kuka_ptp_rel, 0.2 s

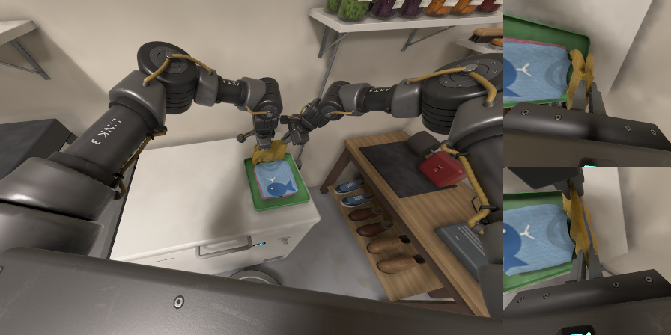R joints 101 13 -127 75 -29 13 -130, 682 -65 167, 27 40 -88, 87 30 40, 7. L joints 99 -2 -117 74 -64 -8 96, 649 37 167, 40 6 -92, 87 30 40, 7. Torso joints 859. Base. Camera 125 10 673, 61 8 -79, 13 -99 0

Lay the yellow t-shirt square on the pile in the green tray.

R: PTP_REL {A1 0.19, A2 1.95, A3 0.27, A4 4.30, A5 0.55, A6 -3.09, A7 0.50}
R: GRIP(6.5)
L: PTP_REL {A1 -0.12, A2 0.22, A3 0.44, A4 3.84, A5 -0.79, A6 -2.84, A7 3.22}
L: GRIP(5.9)
